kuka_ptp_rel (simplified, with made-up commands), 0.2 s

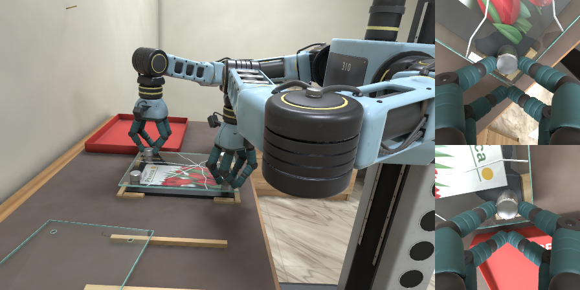R joints 75 19 -68 71 70 -101 59, 554 -95 818, 0 0 -100, 98 -18 0, 19, tips 19 -18 131, 19 18 130, -19 6 127, -19 -6 127. L joints 82 38 -85 126 -95 94 -57, 348 81 817, 0 0 -100, -81 -58 0, 19, tips 19 17 130, 19 -18 131, -19 -6 127, -19 6 127. Torso joints 562. Base. Camera 409 670 1118, -4 -94 -35, -100 2 7

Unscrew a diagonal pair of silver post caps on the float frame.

R: PTP_REL {A1 1.27, A2 -1.24, A3 -1.34, A4 -3.24, A5 0.75, A6 1.13, A7 -26.29}
R: GRIP(4.2)
L: PTP_REL {A1 -0.84, A2 -1.65, A3 0.65, A4 -0.03, A5 -0.53, A6 0.80, A7 26.57}
L: GRIP(4.3)
